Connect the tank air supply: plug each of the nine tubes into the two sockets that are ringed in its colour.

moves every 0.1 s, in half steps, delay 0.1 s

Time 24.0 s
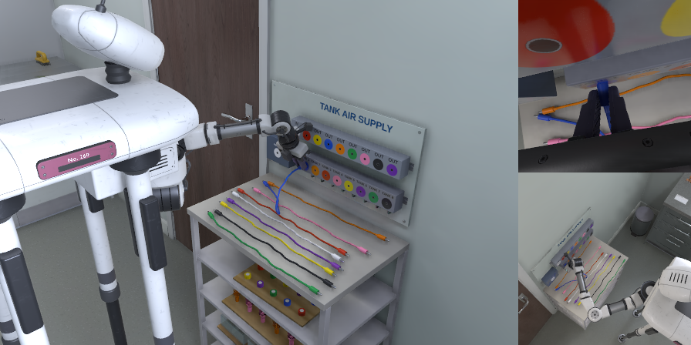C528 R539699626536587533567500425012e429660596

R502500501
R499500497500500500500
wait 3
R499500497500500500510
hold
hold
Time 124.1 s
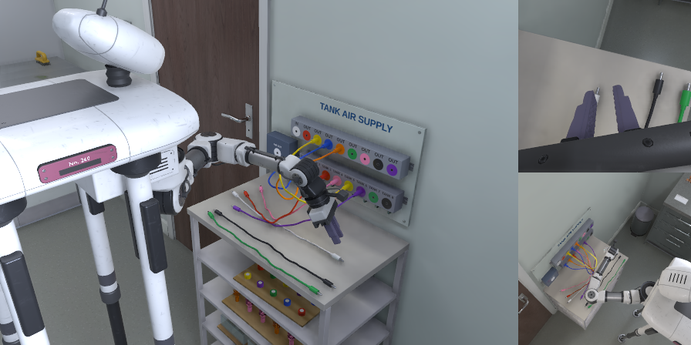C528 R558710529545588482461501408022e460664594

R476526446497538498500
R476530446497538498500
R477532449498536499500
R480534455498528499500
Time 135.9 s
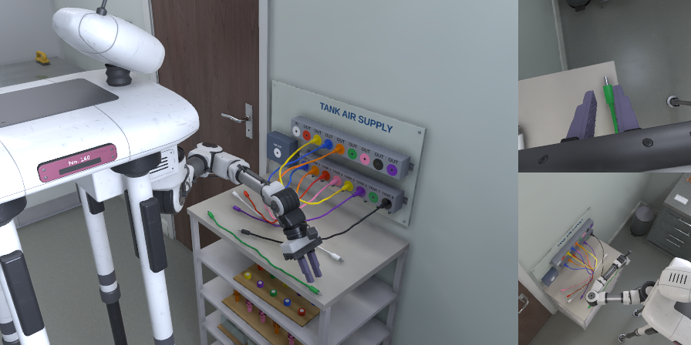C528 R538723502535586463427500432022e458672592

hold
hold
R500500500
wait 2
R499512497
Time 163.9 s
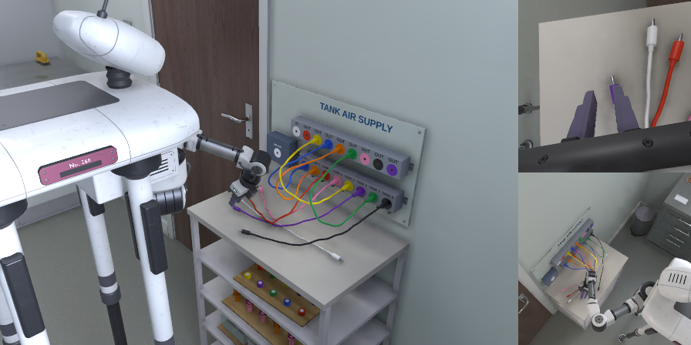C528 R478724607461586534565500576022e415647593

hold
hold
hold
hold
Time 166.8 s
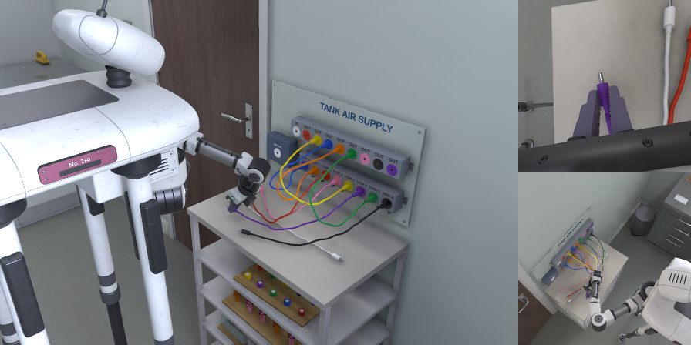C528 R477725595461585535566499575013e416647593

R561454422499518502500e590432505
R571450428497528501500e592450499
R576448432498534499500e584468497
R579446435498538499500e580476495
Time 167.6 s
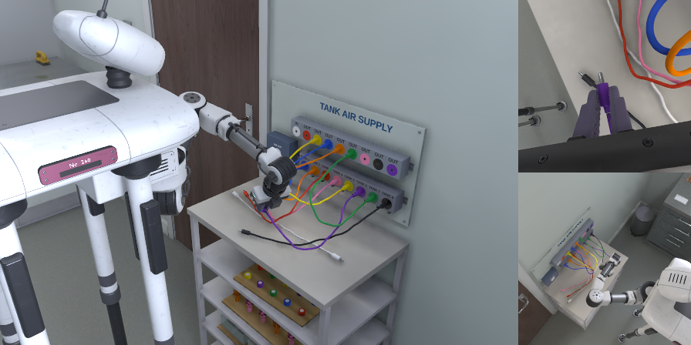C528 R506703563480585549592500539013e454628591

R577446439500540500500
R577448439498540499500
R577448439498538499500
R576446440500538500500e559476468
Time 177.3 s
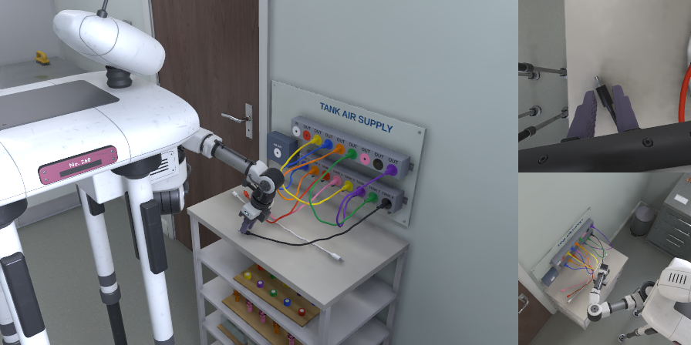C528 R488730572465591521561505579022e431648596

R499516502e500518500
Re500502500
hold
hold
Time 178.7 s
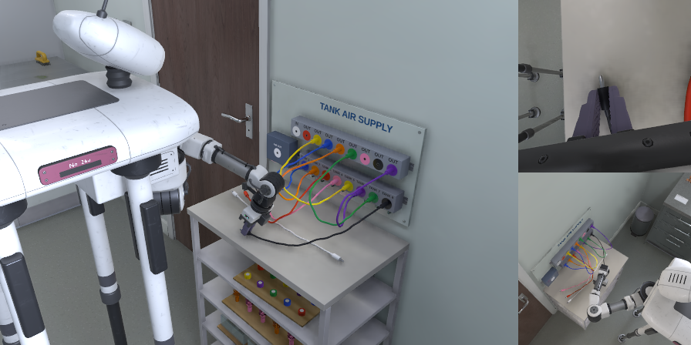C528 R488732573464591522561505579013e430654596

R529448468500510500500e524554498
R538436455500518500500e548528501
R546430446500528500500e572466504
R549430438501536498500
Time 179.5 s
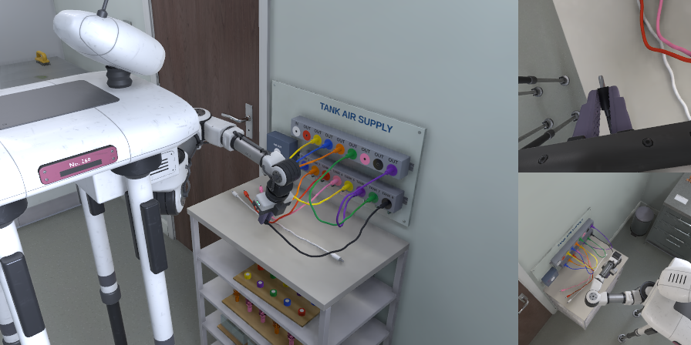C528 R504707554475591534584504554013e453640594

R550430437498540499500e560444466
R549432438498538499500e555466470
R551432439499538497500e554470469
R554432441499540497500e552472468
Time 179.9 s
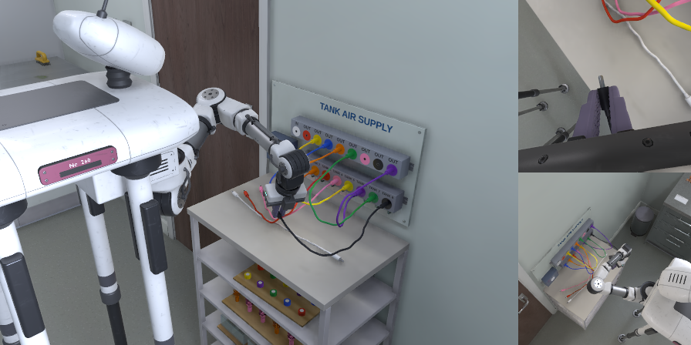C528 R516690538487591539597503524013e470623585

R563436454498540499500
R575442473500540500500
R584458499501538498500
R591474524499538497500
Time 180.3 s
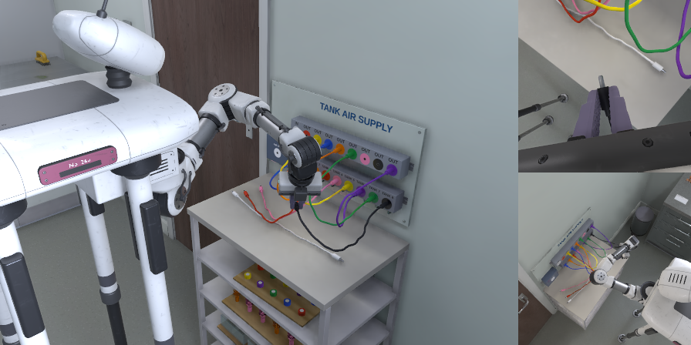C528 R530677530500591540600503494013e478620580

R591488543498540499500e500516507
R588496555498540499500e494518510
R586498559499540497500e493520512
R587500562499540497500e498524511
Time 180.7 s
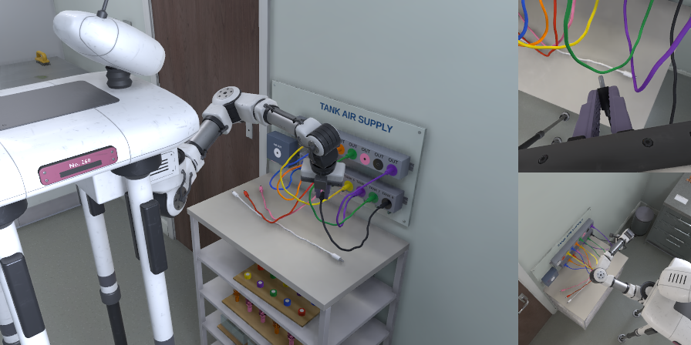C528 R549675539511592537594502466013e478624581

R587500562499540497500e498524511
R585498561499538497500e503522507
R577494558501536498500e509528505
R570492554501534498500e511532504
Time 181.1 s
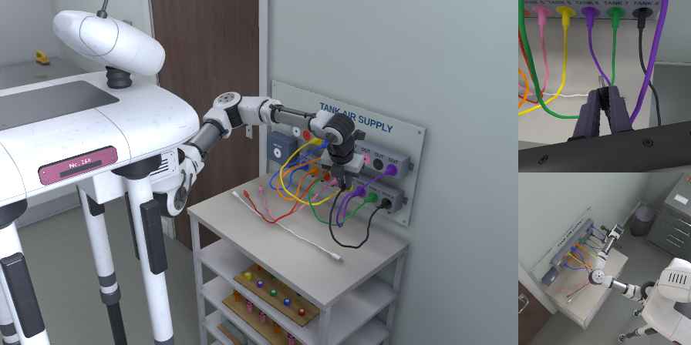C528 R565675550521592532583501444013e479627582

R560488548499528497500e511524502
R551484543498522499500e511510497
R541482536500514500500
R534482530501508498500
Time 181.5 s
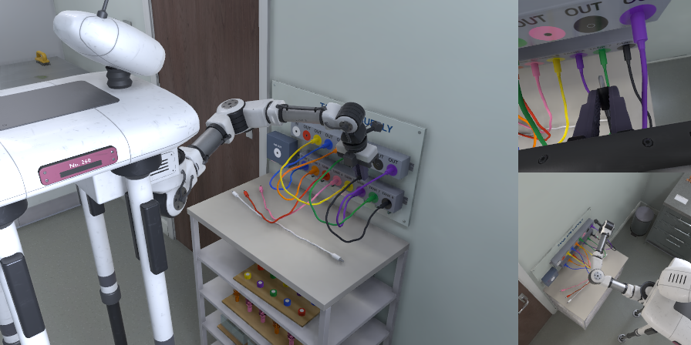C528 R578672560528592526569500428013e481632583

R524486522
R517488515
R509494508
hold
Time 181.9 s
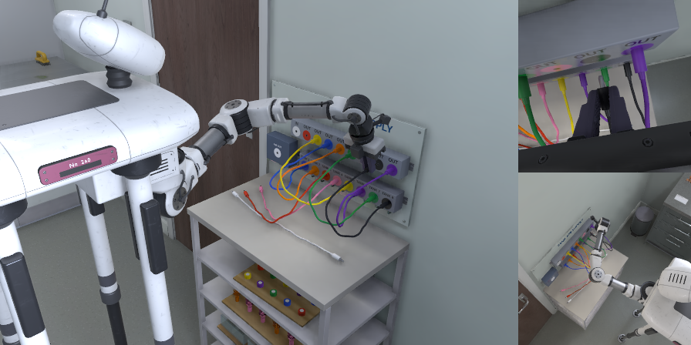C528 R584669565529592526567500425013e484632581

hold
R500500500
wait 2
R505502508501500498500
R511504513504500498500
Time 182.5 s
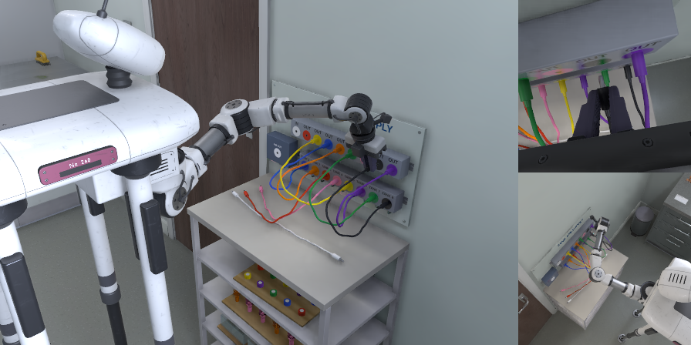C528 R585669566529592526567500425013e484632581

R511504513504500498500
R509502508
R508500507
R509500508
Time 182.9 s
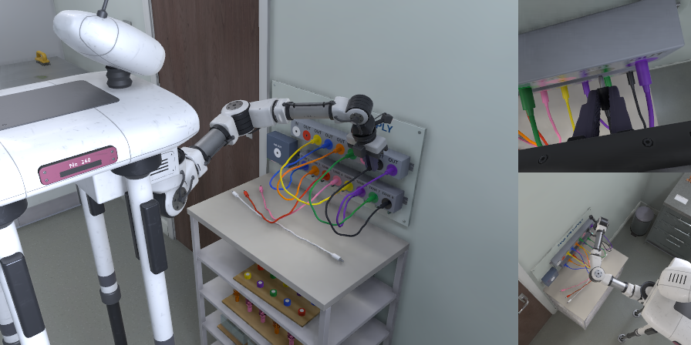C528 R587669568531591528566500425013e485633581

R513500510
R515500514501500498500
R517500515502498497500e505498496
R519500519503498495500e502496497
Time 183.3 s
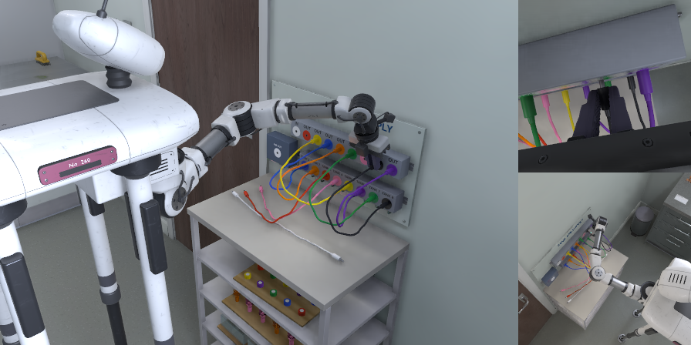C528 R589669570530591528566501425013e486633580

R521500520504500493500
R521500520
R520500517
hold
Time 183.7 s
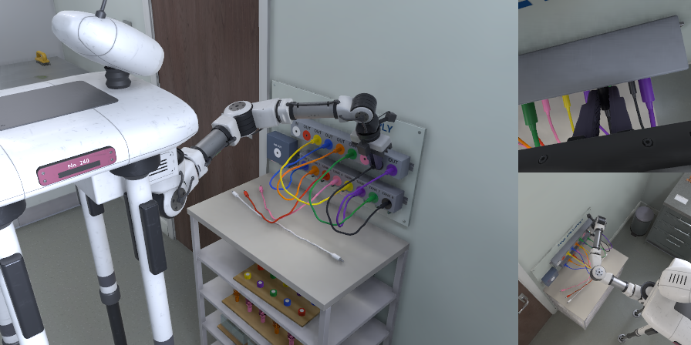C528 R590669571530591528567500425013e487633579

R521500520
R519500519
R515500514504498493500
R509500508503498495500
R503500502499498497500
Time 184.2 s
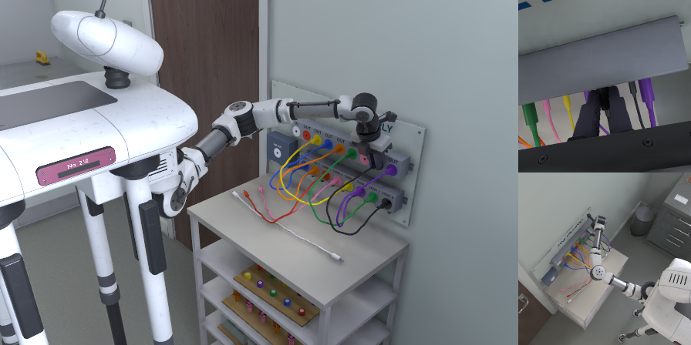C528 R590669571530591528566501425013e487633579

R498500499498500499500
R498500499
hold
hold
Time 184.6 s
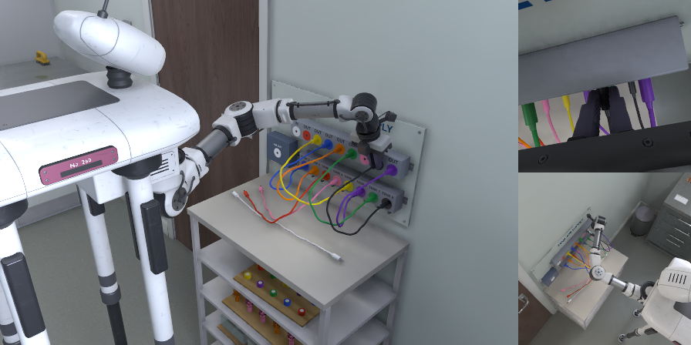C528 R590669571531591527567500425013e487633580

R498500499500500500510
R498500499500500500509
hold
hold
hold
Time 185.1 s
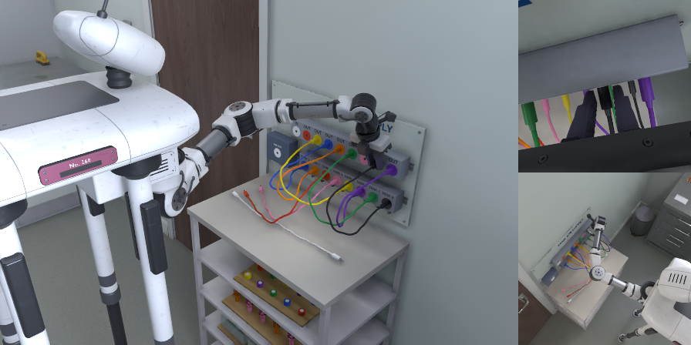C528 R590669571531591527566500425022e487633580

hold
R495490497
R488472493
R468456495500496500500e479470504
R442450507500490500500
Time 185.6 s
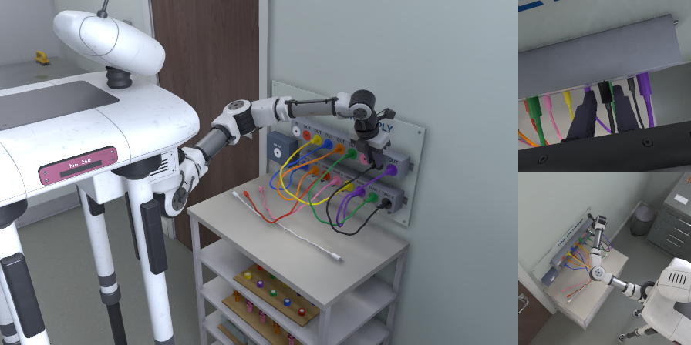C528 R587664570531591528567500426022e485630580

R418458523500482500500
R403474537501478498500e422480532
R395488546503474499500e412486533
R393494550503472499500e407490530
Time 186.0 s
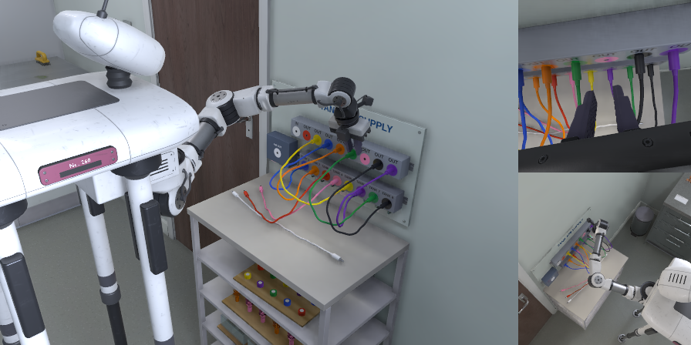C528 R567658577527590533578500437022e469625586

R394496553501472498500e407496526
R394498553501474498500e406496520
R394500553502474501500e406500516
R394500553502472501500e409500511
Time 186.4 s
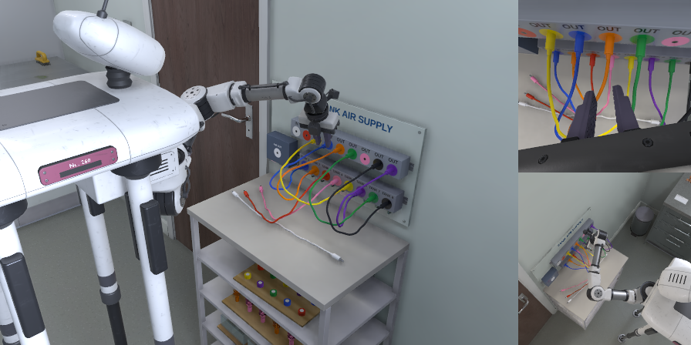C528 R548657586522590538587499451022e454625590

R395506554503472499500e410504506
R399514556503472499500e409510504
R405528557502472501500e416518501
R414546558502474501500e424524498
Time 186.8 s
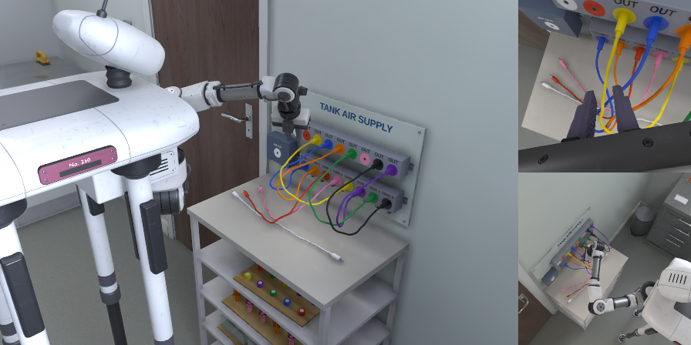C528 R524660599513589544596500472022e430627592

R424564557503474499500e436532499
R436578555503472499500e446536500
R445586553503472499500e462538501
R450590552502474501500e471540501
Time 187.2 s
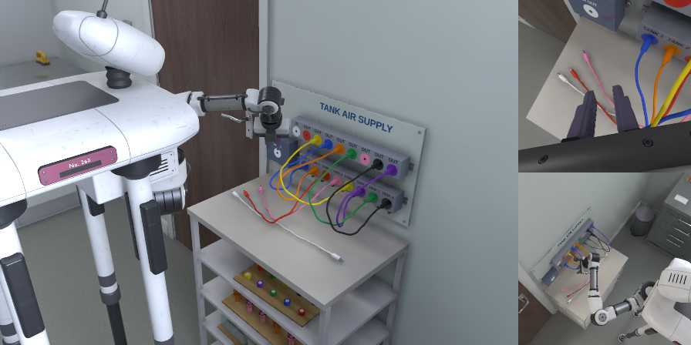C528 R511673610506588547599499489022e419632592

R453592551502474501500e471542501
R453594551504474500500e474544501
R454592549504474500500e477542500
R455588548503474499500e484542500
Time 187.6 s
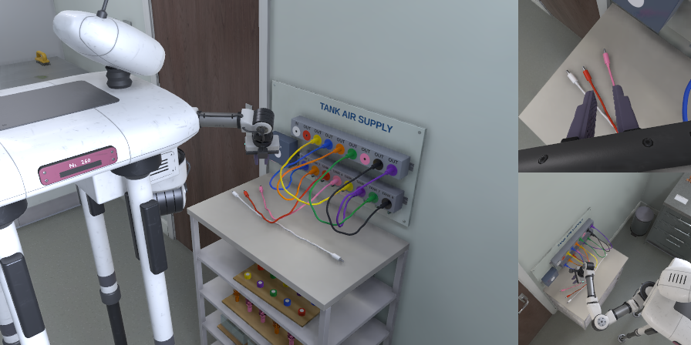C528 R501693620496587549600500508022e413641592

R459582545502476501500e484542500
R461578542502478501500e493540500
R467570536502480501500e491532499
R474562528503484499500
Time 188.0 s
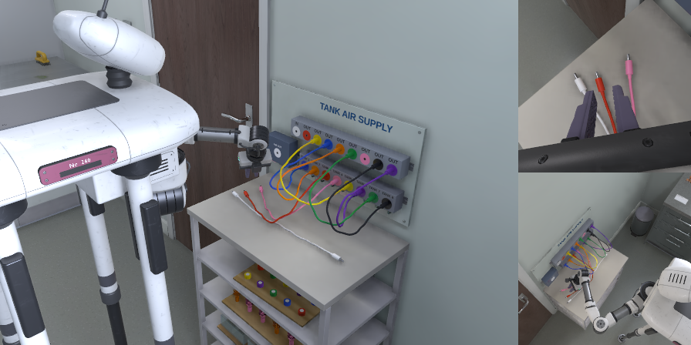C528 R492710630487586549597500526022e410650592

R480554521502490501500
R485544517500494500500
R490538508
R495530504
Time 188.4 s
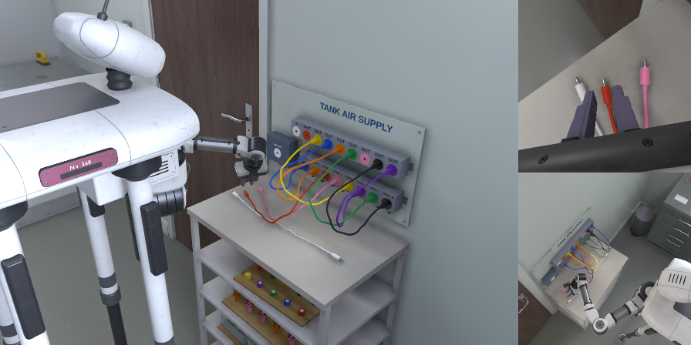C528 R488721634484586548595500532022e409657592

R499520502
hold
hold
hold
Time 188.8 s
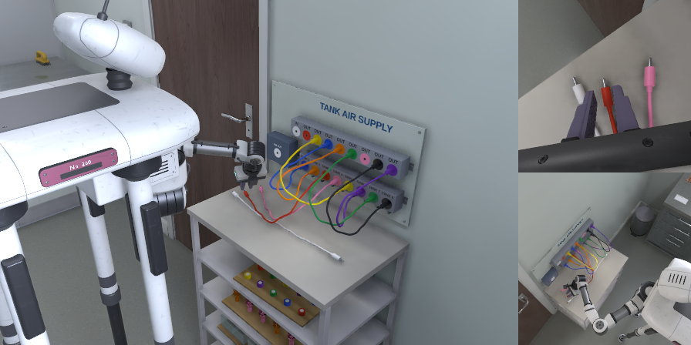C528 R488725634484586549595500532022e409659592

hold
R501514498e506500501
R501528498502500501500
R501532498
R501528498
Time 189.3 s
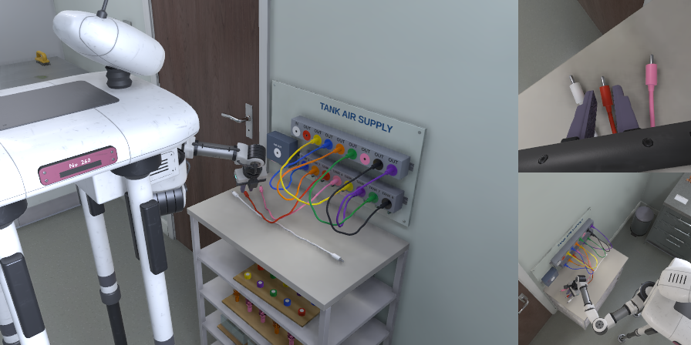C528 R488729634483586549595500532022e410661592

R502520501
R500516500
R500510500
hold
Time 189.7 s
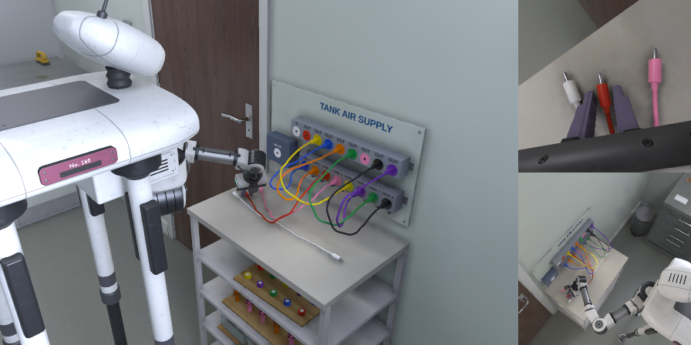C528 R488733634483585549595500532022e410663592

hold
R500502500500500500478
hold
hold
hold
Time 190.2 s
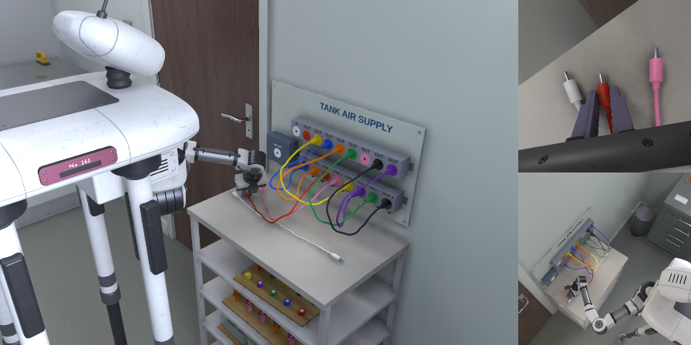C528 R488733634483585549595500532014e410663592

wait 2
R502492497
R507474488
R512452477500506500500e499470502
R520434467500514500500e499456502
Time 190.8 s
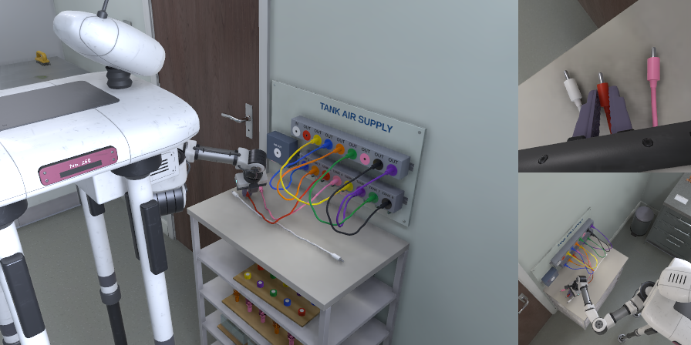C528 R489729632484585549595500532013e410660592

R523422462500524500500
R528420458500532500500
R529422456499536502500
R528424458499538502500e484456492
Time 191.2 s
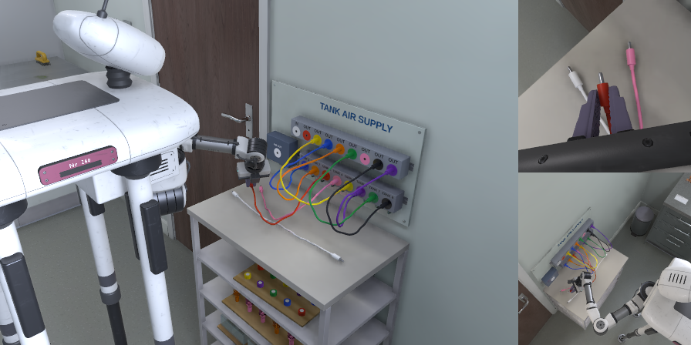C528 R493715625492585552599499517013e408653591

R529422459500538500500e485452491
R529422459498540499500e486456489
R529422459498540499500
R529422459500538500500
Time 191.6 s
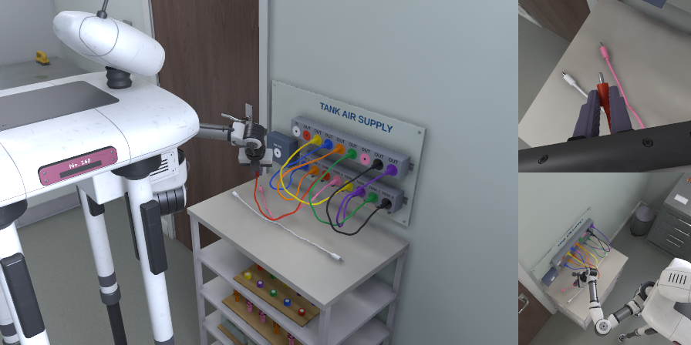C528 R499698616506585552599500488013e405644590

R534426462500538500500
R542426469500538500500e507472497
R554436481500538500500e520474502
R567452498500538500500
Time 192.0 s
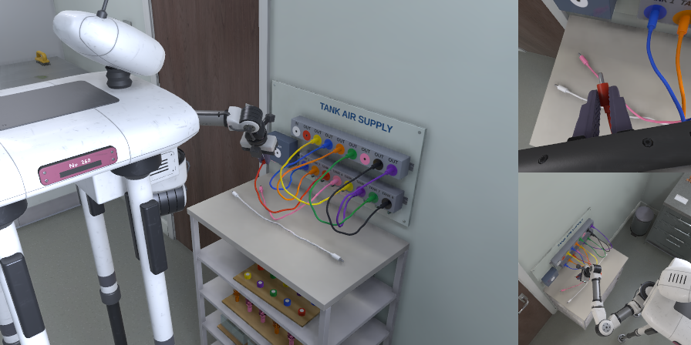C528 R506682608521585548592500461013e404638588

R576470518500538500500
R574482533500536500500
R565486539500532500500e538510514
R555484540500528500500e536502510
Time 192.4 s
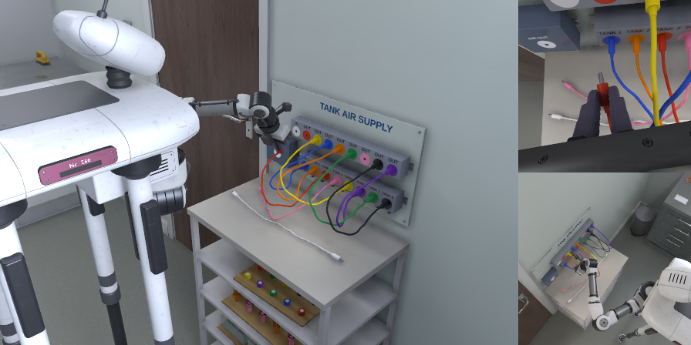C528 R521675611532586540578500437013e413637591

R544480536501520498500
R535480531501510498500
R528482524500504500500
R519486519
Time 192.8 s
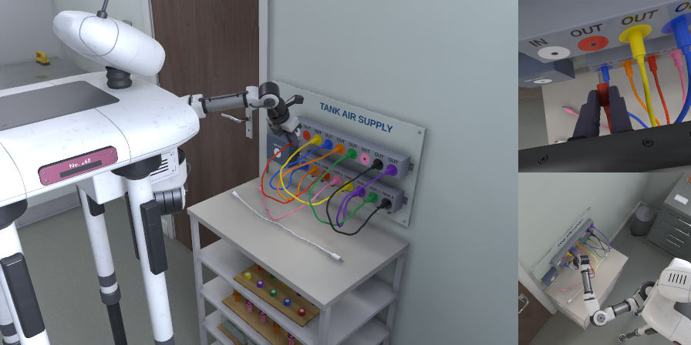C528 R531671619538586535567500426013e420638593

R512492512
hold
R502498501
hold
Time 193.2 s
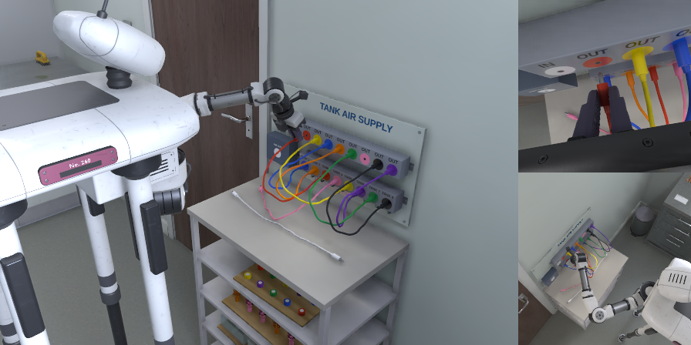C528 R534669621538586534567500426013e424637594

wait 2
R506502506501502498500
R512502512
R513502513
R513500510
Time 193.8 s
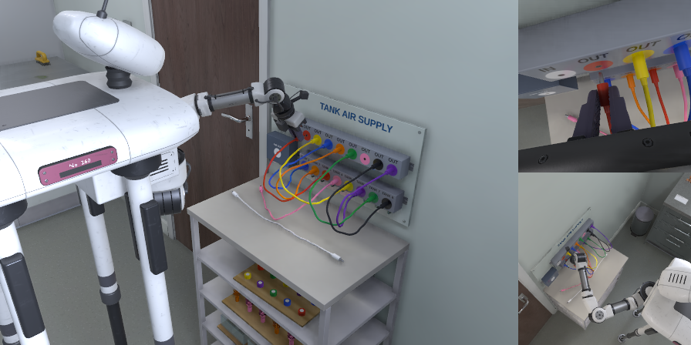C528 R536669623539585534566500425013e425638594

R512500512503500499500
R515500514
R517500515502500497500e513496501
R518500516503500495500
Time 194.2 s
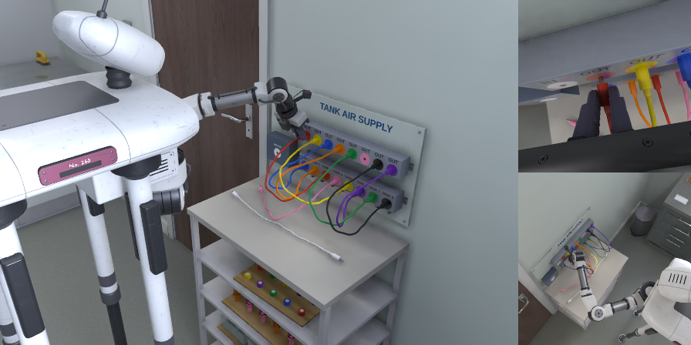C528 R538669625539585535566501425013e428638594

R518500516
R520500517
R518500516505500496500
R520502517
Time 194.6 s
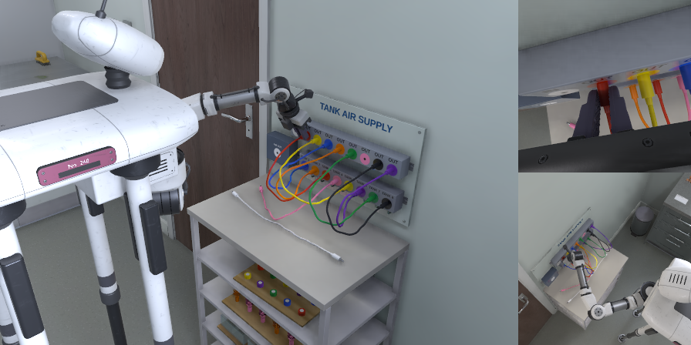C528 R539669626539585535566500425013e429638594

hold
R518502516
R513500513503500495500
R508500507502500497500
R503500502501500498500
